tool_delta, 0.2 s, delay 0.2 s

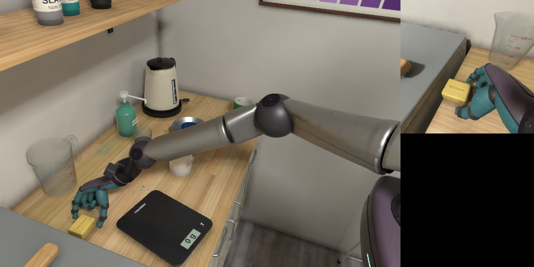R -271 659 538, -18 85 -50, -94 0 34, 41, tips 15 8 125, 15 86 126, 6 43 74, -10 40 66, -21 39 60. Camera 681, 3 56 83, 100 -5 0

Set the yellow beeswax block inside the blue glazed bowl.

R501500500501500499496t500503500i500498500m500500500r500500500l500500500
